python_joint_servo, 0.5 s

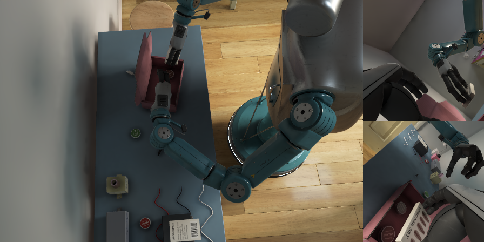R joints 57 30 -39 106 66 -77 -36, 539 -89 162, 24 2 -97, 14 99 6, 77, tips 15 2 124, 21 95 126, 4 93 125. L joints 54 39 -38 90 129 -52 -84, 565 83 236, 26 -74 -62, 5 66 -75, 52, tips 15 -13 125, 21 -80 126, 4 -80 125. Torso joints 183. Base. Camera 434 581 1221, 4 -34 -94, -99 -10 -1
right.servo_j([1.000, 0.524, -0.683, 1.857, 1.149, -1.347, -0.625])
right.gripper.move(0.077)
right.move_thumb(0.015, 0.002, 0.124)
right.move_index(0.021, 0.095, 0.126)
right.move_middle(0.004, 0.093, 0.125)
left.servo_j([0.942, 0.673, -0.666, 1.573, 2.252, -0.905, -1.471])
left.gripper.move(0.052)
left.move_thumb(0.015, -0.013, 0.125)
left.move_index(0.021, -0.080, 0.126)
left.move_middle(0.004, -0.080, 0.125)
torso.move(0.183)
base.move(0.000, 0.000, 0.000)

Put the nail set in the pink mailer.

right.servo_j([1.073, 0.290, -0.811, 1.502, 1.056, -1.237, -0.780])
right.gripper.move(0.063)
right.move_thumb(0.016, 0.012, 0.125)
right.move_index(0.021, 0.086, 0.127)
right.move_middle(0.004, 0.092, 0.125)
left.servo_j([0.961, 0.666, -0.606, 1.449, 2.165, -0.702, -1.498])
